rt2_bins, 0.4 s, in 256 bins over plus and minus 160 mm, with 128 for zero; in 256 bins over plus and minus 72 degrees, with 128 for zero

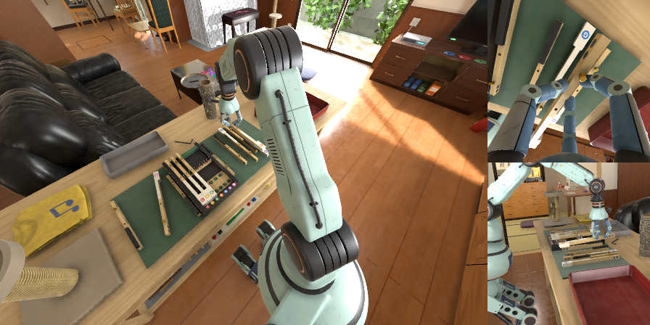R 519 -227 126, 4 -1 -100, 1 -100 1, 24, tips 0 -9 146, 22 14 146, -21 14 147. Base. Camera 28 159 673, 41 -40 -82, -70 -71 0

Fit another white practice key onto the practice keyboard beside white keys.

0 128 218 127 128 126 128 238 128 128 128 128 128 128 128 128 128 128 128 128
